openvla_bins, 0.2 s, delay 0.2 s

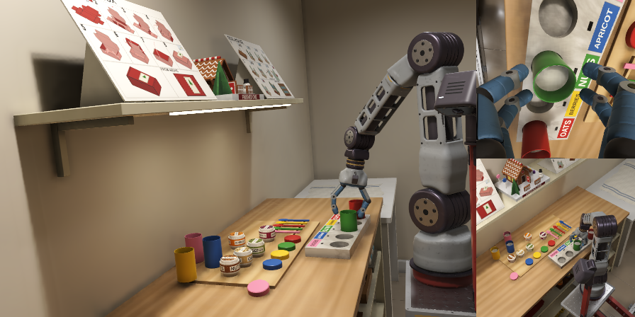R 376 179 1466, -11 98 13, -98 -14 16, 64, tips 18 -40 147, 18 40 147, -18 40 146, -18 -40 146. Base. Camera 467, -9 -99 -11

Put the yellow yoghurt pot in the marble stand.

111 123 119 126 130 127 130 128 128 128 128 128 128 128 128 128 128 128 128 128 128 128
